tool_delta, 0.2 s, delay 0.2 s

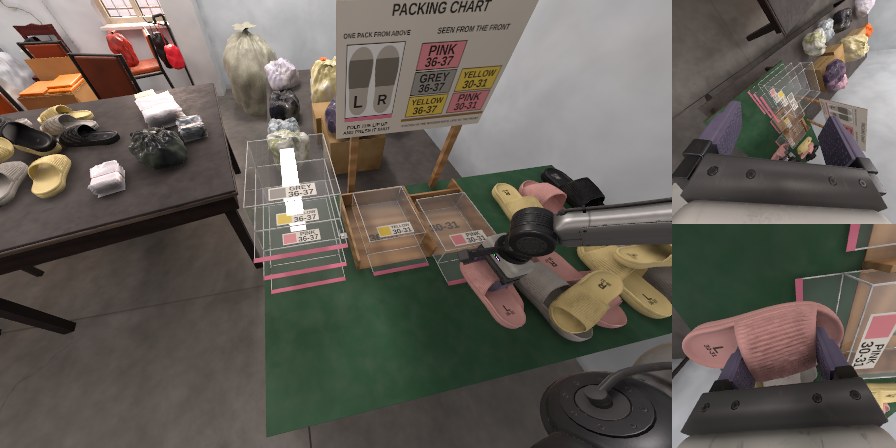R 383 543 271, 1 100 0, -26 0 97, 68. L -339 4 105, -6 76 64, 45 -56 70, 94. Base. Head -36 52. Camera 658, 0 79 62, 100 0 0

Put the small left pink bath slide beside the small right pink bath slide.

R503497510500501507490 L500500500 B500500500 E500501
